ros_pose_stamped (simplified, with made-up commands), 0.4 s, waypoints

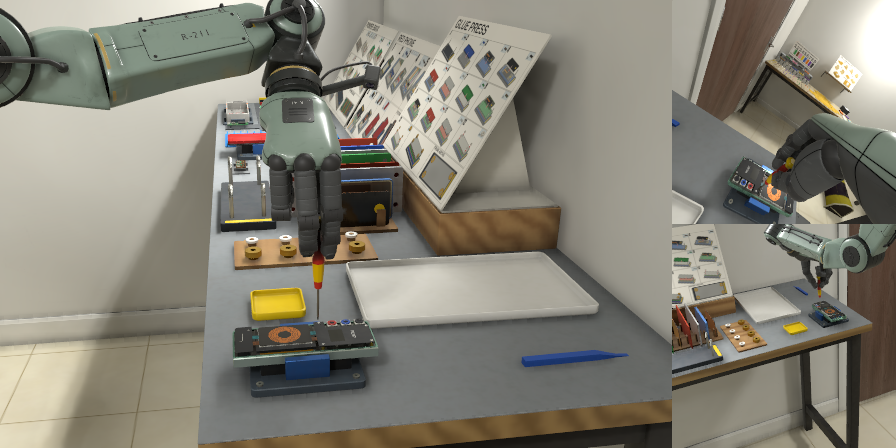R 594 -174 142, -5 -11 -99, -45 -89 12, 1, tips 21 45 149, 31 67 150, 8 63 149, -14 50 71. Base. Camera 245 -787 425, 49 80 -35, 85 -52 0
pose: {position: {x: 0.5944, y: -0.1741, z: 0.1424}, orientation: {x: 0.971, y: -0.232, z: -0.011, w: 0.059}}
gripper: {position: 0.0011}
thumb: {thumb_x: 0.0214, thumb_y: 0.0446, thumb_z: 0.1486}
index: {index_x: 0.0314, index_y: 0.0667, index_z: 0.1504}
middle: {middle_x: 0.0078, middle_y: 0.0628, middle_z: 0.1493}
ring: {ring_x: -0.0137, ring_y: 0.0504, ring_z: 0.0713}
base: {forward: 0.0000, left: 0.0000, turn_left: 0.000}

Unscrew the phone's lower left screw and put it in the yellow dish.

pose: {position: {x: 0.5950, y: -0.1742, z: 0.1368}, orientation: {x: 0.971, y: -0.233, z: -0.011, w: 0.059}}
gripper: {position: 0.0000}
thumb: {thumb_x: 0.0224, thumb_y: 0.0487, thumb_z: 0.1474}
index: {index_x: 0.0299, index_y: 0.0608, index_z: 0.1485}
middle: {middle_x: 0.0079, middle_y: 0.0633, middle_z: 0.1494}
ring: {ring_x: -0.0137, ring_y: 0.0504, ring_z: 0.0709}
